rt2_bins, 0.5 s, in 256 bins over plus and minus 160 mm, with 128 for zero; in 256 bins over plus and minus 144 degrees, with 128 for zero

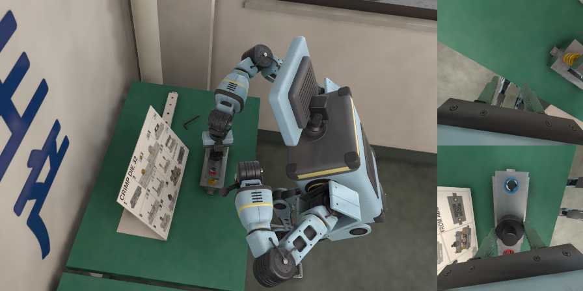R 475 17 971, 0 0 -100, -97 -23 0, 54. L 357 223 977, 0 1 -100, 31 -95 -1, 49. Base. Camera 446 909 2260, 1 -59 -81, -99 -11 6

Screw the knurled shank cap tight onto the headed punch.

0 128 128 128 128 128 119 146 128 128 128 128 128 128 141 128 128 128
